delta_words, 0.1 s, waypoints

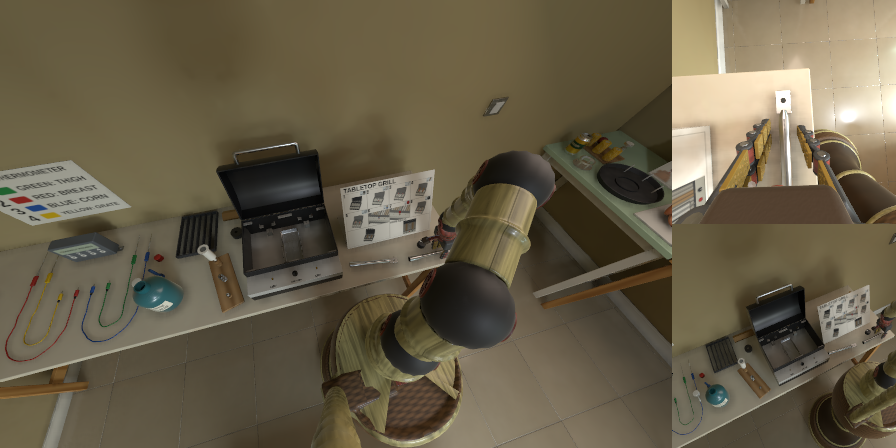R 470 926 438, 24 97 4, 23 -2 -97, 42. Base. Camera 953, 0 85 53, 100 0 0

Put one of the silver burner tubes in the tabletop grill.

R up 1 tipaway 0 close 40 B501500500
